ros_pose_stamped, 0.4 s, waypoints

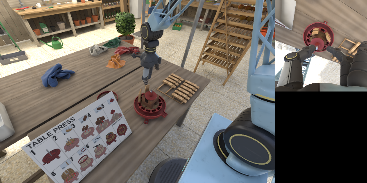R 566 -143 260, -2 2 -100, 32 -95 -2, 36, tips 0 -30 176, 30 123 159, 0 28 178, -30 120 161. Camera 219 372 744, 46 -55 -70, -76 -65 2
pose: {position: {x: 0.5657, y: -0.1427, z: 0.2601}, orientation: {x: -0.986, y: -0.164, z: 0.008, w: 0.010}}
gripper: {position: 0.0356}
thumb: {thumb_x: 0.0000, thumb_y: -0.0304, thumb_z: 0.1759}
index: {index_x: 0.0303, index_y: 0.1229, index_z: 0.1587}
middle: {middle_x: 0.0000, middle_y: 0.0285, middle_z: 0.1779}
ring: {ring_x: -0.0303, ring_y: 0.1201, ring_z: 0.1610}

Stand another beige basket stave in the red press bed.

pose: {position: {x: 0.5141, y: -0.2748, z: 0.2333}, orientation: {x: -0.999, y: -0.051, z: 0.008, w: -0.001}}
gripper: {position: 0.0358}
thumb: {thumb_x: 0.0000, thumb_y: -0.0305, thumb_z: 0.1759}
index: {index_x: 0.0303, index_y: 0.1253, index_z: 0.1563}
middle: {middle_x: 0.0000, middle_y: 0.0280, middle_z: 0.1778}
ring: {ring_x: -0.0303, ring_y: 0.1225, ring_z: 0.1586}
